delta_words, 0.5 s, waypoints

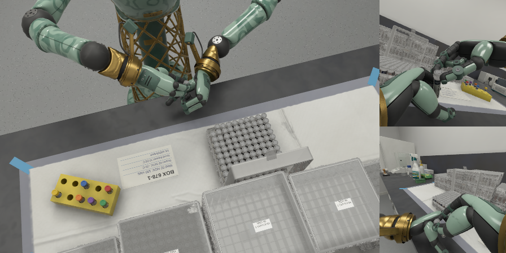R -25 612 406, 57 72 40, 66 -11 -75, 3, tips 12 27 104, 14 48 105, 5 37 54. L -52 660 369, -83 29 -48, -42 26 87, 13, tips 7 -9 104, 16 -35 54, 4 -34 54. Camera 705, -2 90 44, 100 2 0

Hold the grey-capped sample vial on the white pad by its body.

R left 6 down 5 near 2 tipaway 3 ccw 2 tipright 9 close 3t500507498i501495499m500500499 L right 0 close 1t500500500i501500500m500500500
